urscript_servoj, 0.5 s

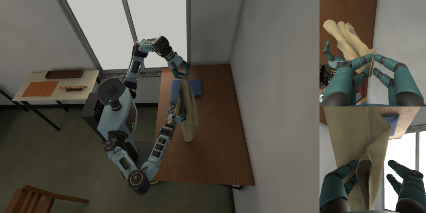R joints 107 51 -104 126 -81 14 90, 434 50 322, 27 90 -34, -96 29 0, 66, tips 19 -41 131, 19 41 131, -19 41 131, -19 -41 131. L joints 155 30 -107 77 -56 85 48, 484 110 590, 56 -24 -79, 82 8 56, 0, tips 18 9 129, 19 -7 128, -19 -10 130, -19 5 129. Torso joints 688. Base. Camera 499 -617 1326, -16 57 -81, 99 9 -13
servoj([1.8730, 0.8857, -1.8079, 2.1968, -1.4104, 0.2357, 1.5652]) # right
rq_move(105) # right
set_thumb([0.019, -0.041, 0.131]) # right
set_index([0.019, 0.041, 0.131]) # right
set_middle([-0.019, 0.041, 0.131]) # right
set_ring([-0.019, -0.041, 0.131]) # right
servoj([2.7012, 0.5318, -1.8658, 1.3392, -0.9705, 1.4836, 0.8442]) # left
rq_move(255) # left
set_thumb([0.018, 0.009, 0.129]) # left
set_index([0.019, -0.007, 0.128]) # left
set_middle([-0.019, -0.010, 0.130]) # left
set_ring([-0.019, 0.005, 0.129]) # left
set_torso([0.688])
set_base([0.000, 0.000, 0.0000])

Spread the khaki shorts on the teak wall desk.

servoj([1.8734, 0.8857, -1.8083, 2.1972, -1.4113, 0.2353, 1.5661]) # right
servoj([2.7018, 0.5329, -1.8649, 1.3390, -0.9695, 1.4835, 0.8447]) # left
set_thumb([0.018, -0.009, 0.119]) # left
set_index([0.019, 0.021, 0.110]) # left
set_middle([-0.019, 0.022, 0.109]) # left
set_ring([-0.019, -0.021, 0.110]) # left
set_base([0.000, 0.000, -0.0001])
